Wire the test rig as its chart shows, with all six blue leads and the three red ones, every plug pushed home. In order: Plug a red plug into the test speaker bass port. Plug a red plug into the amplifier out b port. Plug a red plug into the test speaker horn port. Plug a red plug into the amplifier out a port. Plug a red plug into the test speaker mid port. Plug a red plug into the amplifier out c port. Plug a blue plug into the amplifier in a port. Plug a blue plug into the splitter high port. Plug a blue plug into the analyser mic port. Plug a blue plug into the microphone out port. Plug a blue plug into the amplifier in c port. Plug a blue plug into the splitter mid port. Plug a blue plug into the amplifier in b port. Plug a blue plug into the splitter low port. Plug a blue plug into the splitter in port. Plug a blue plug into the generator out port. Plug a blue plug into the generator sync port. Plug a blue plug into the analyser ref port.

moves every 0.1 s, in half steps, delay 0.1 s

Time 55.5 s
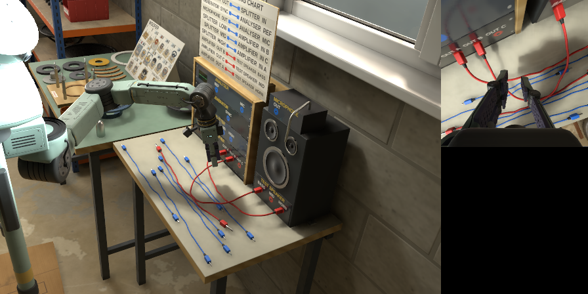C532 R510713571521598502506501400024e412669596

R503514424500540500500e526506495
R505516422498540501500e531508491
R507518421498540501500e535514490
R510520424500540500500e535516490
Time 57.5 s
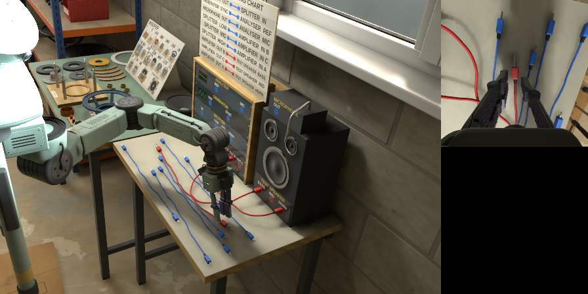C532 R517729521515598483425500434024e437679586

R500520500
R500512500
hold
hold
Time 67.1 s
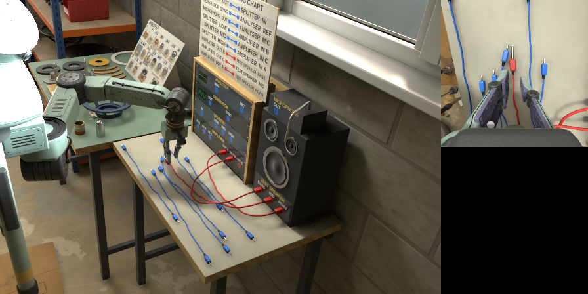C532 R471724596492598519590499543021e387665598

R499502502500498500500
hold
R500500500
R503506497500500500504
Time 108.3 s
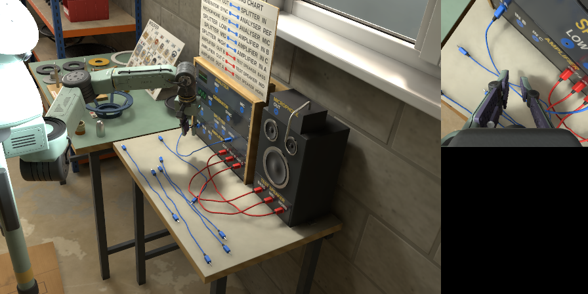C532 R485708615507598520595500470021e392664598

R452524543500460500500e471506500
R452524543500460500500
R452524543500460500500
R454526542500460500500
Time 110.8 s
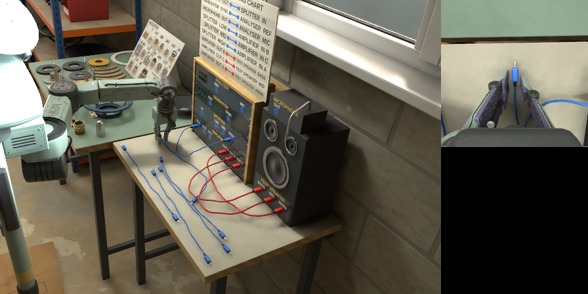C532 R458733640489598520588500548021e379674598

R500500500500500500479
hold
hold
hold
hold
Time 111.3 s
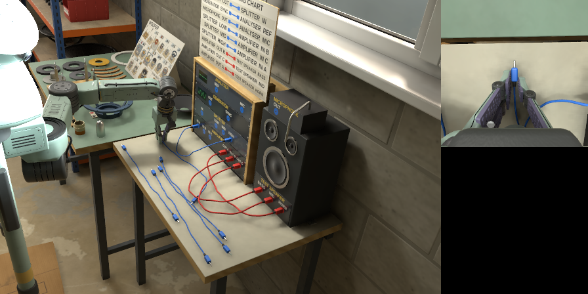C532 R458733640489598519588500548012e379674598

hold
hold
hold
hold
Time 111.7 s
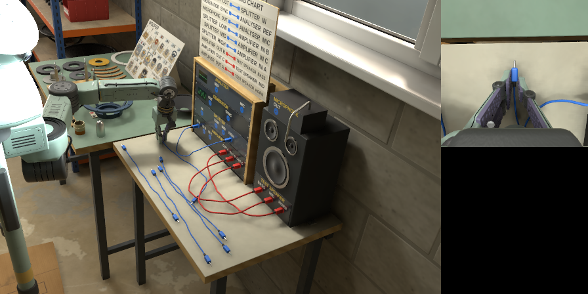C532 R458733640489598519588500548011e379674598

hold
R500478500
R495456504
R482430511500506500500
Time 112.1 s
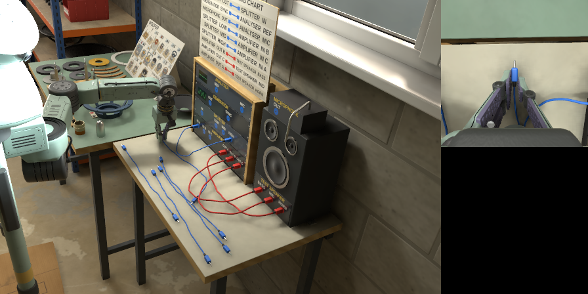C532 R458730640490597520588500548011e379673598

R468420518498512501500e477460492
R457406525498514501500e470452488
R453402526500514500500e471450487
R455402525500514500500e473458487
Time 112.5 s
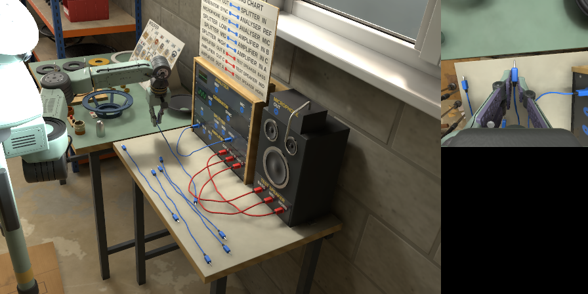C532 R451712644491598520591500541011e375666596

R453402526500516500500e477456486
R451400526498516501500e481456485
R453404526501516502500e487456485
R455402525501514502500e491454484
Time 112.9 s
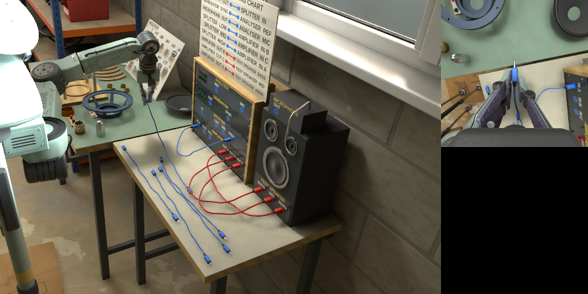C532 R441692649494598520595500530011e369657593

R458408522500514500500e496458485
R466414518500516500500e500462485
R479424508501518502500e504466486
R518450476501524502500e510476493
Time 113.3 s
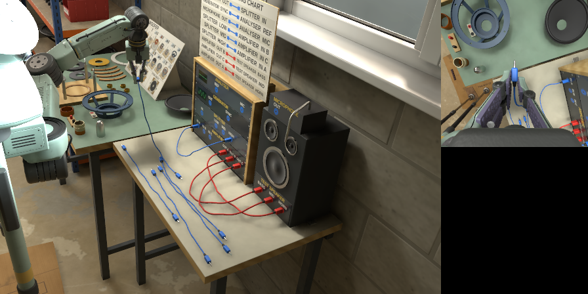C532 R433673653496598521598500519011e368648590

R557476446501532502500e512492499
R580494430500534500500e518498503
R587498425500536500500e524498506
R585500426500534500500e531498506
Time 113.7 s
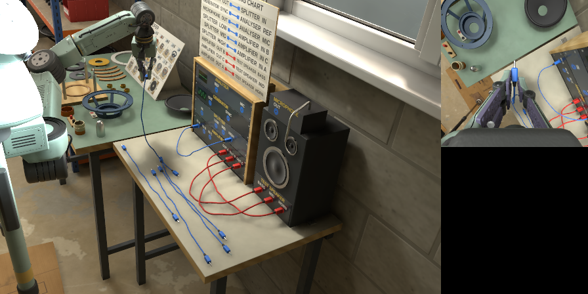C532 R445668642500598522600501496011e371644589

R584500424498534501500e538502508
R586500423498534501500e541500507
R585500426498534499500e545498506
R586498423499536498500e549498505
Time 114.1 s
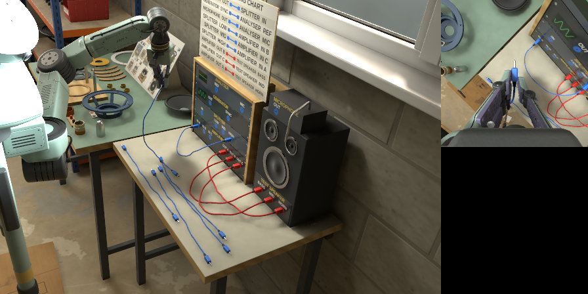C532 R462667626505598521596501472011e378644591

R584498424499536498500e553500504
R583500425500536500500e559498502
R583500426500534500500e562498499
R583500426500534500500e568498497
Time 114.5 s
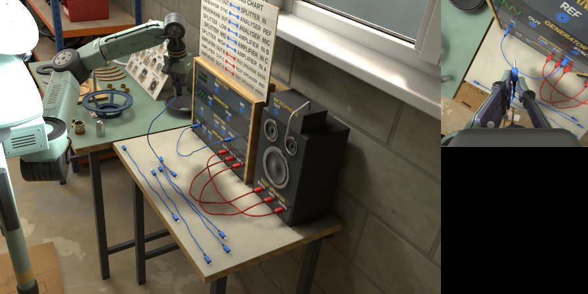C532 R480667610510598519585501448011e390644592

R585500426498534499500e569498495
R586500423499536498500e570498490
R583498426500534500500e571500486
R581498425500534500500e574500483
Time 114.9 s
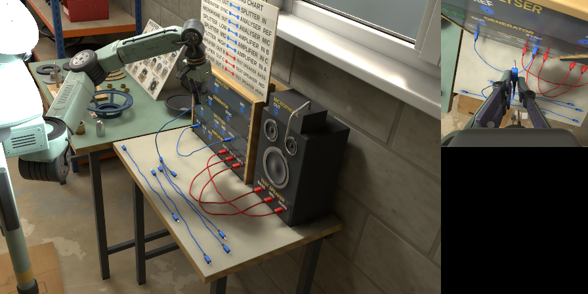C532 R498667595515598515570501428011e404643590

R580500430499532498500e572502482
R573502444499528498500e565502479
R563502465500520500500e555502480
R547502491499510498500e539502485
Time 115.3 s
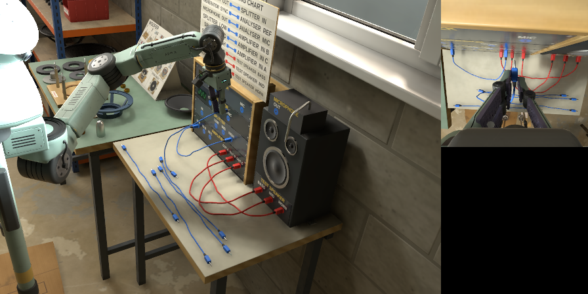C532 R514667582517598512553501415011e420643586

R533504507499504498500
hold
R505500503
R500500500502500499500
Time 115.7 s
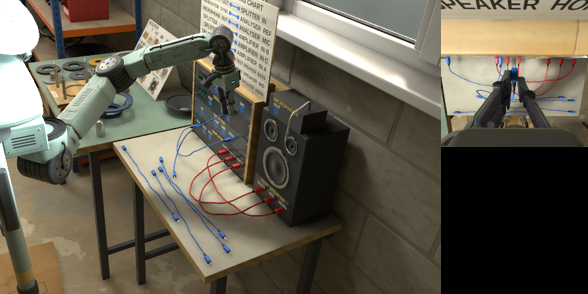C532 R520668582518598511550500413011e426643584

hold
hold
hold
hold
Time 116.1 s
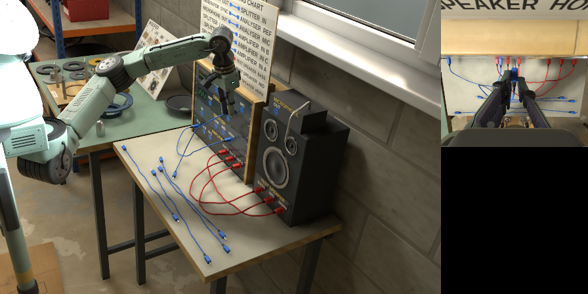C532 R520668582518598511550501413011e426643584

R504498505500498500500
R509496508499498498500
R513496509
R513498509
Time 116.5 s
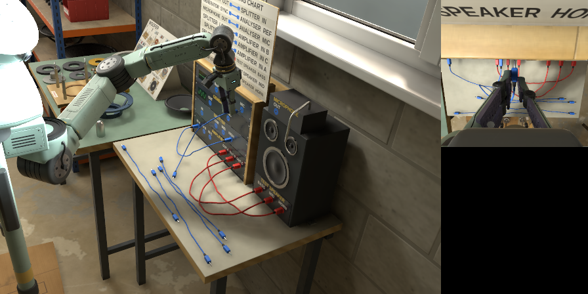C532 R521667583519598511551500414011e427643583

R515500508
R517502510
R520502511501500498500
R518504512501500496500
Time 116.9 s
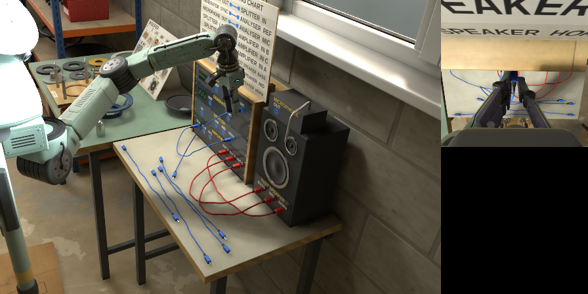C532 R524667585518598511551500414011e430644582

R517504510
R512504507
hold
R510502506
